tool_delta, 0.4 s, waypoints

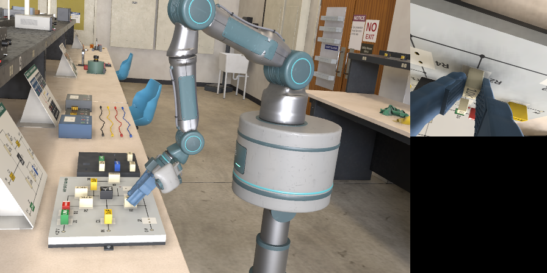R -167 543 1297, -62 77 -16, 23 -1 -97, 18. Base. Camera 597, 2 24 97, 100 -9 0

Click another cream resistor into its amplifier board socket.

R499499501500501501513 B500500500
